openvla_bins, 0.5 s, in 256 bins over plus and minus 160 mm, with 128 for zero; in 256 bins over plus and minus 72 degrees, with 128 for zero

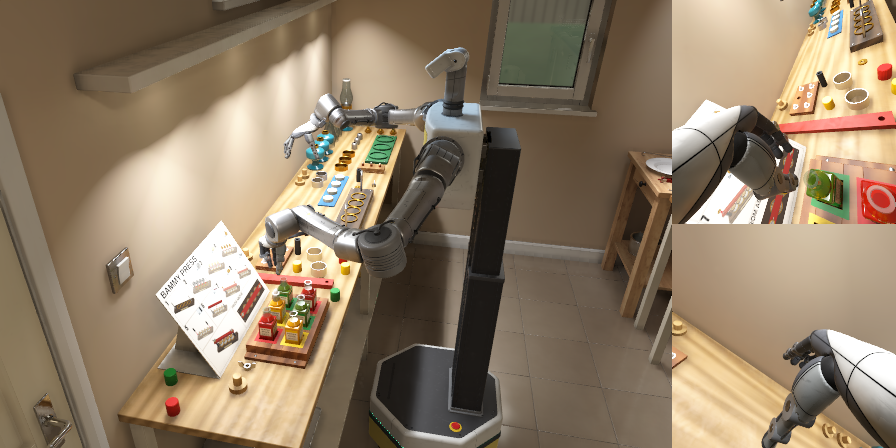R -137 -275 2116, 0 88 48, -98 -10 19, 104, tips 9 -10 133, 25 112 135, 7 113 135, -11 113 131. L -189 134 1650, 0 88 48, 46 43 -78, 31, tips 15 -27 134, 26 -74 136, 6 -74 135, -11 -44 71. Base. Camera 1915, 0 -88 -48

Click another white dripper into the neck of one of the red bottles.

128 128 129 128 128 128 255 128 128 128 128 128 128 128 128 128 128 128 128 121 88 232 128 121 124 74 128 128 128 128 128 128 128 128 128 128 129 128 128 128 128
